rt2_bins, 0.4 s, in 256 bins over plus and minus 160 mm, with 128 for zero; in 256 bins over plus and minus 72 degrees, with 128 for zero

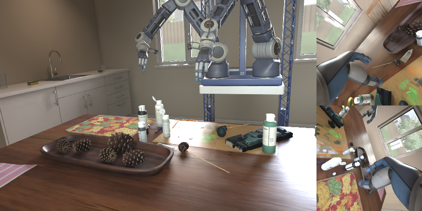R 483 -490 310, 22 -7 -97, 84 52 15, 17, tips 13 18 105, 13 59 105, 6 36 63, -9 34 55. L 701 -110 293, 0 -4 -100, -100 -6 0, 59, tips 13 -6 106, 20 -77 106, 5 -79 105, -9 -34 53. Camera 1618 125 416, -88 -42 -24, -41 91 -7

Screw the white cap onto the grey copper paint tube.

0 152 129 88 115 115 171 207 127 124 128 127 135 130 128 128 129 128 128 129 149 86 87 125 128 132 29 128 128 128 128 128 128 128 128 129 128 128 128
